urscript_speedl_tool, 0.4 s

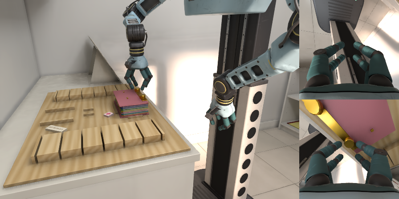R -51 256 880, 3 100 7, -92 0 40, 31, tips 19 -24 131, 19 24 131, -19 23 131, -19 -23 131. L 275 380 758, 11 88 45, -62 -29 72, 19, tips 19 18 131, 19 -18 131, -19 -18 131, -19 18 131. Base. Camera 1140, -1 34 94, 100 2 0

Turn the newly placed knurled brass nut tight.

speedl(in_tool([0.016, 0.033, 0.000, -0.14, 0.01, -2.12]), a=5) # right
rq_move(183) # right
set_thumb([0.000, 0.000, 0.000]) # right
set_index([0.000, 0.000, 0.000]) # right
set_middle([0.000, 0.000, 0.000]) # right
set_ring([0.000, 0.000, 0.000]) # right
speedl(in_tool([0.000, 0.000, 0.000, 0.00, 0.00, 0.00]), a=5) # left
rq_move(210) # left
set_thumb([0.000, 0.000, 0.000]) # left
set_index([0.000, 0.000, 0.000]) # left
set_middle([0.000, 0.000, 0.000]) # left
set_ring([0.000, 0.000, 0.000]) # left
set_base([0.000, 0.000, 0.000])
